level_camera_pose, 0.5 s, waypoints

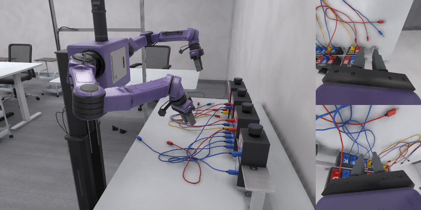R 133 444 931, 40 87 29, -59 0 81, 26. L 254 332 1445, 26 96 -13, 44 0 90, 26. Base. Camera 1446, -1 37 93, 100 1 0
R533611483540587529441500581026 L563583611526596487544500590026 B500500500

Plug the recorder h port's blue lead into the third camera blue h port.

R506619496507588548401500515026
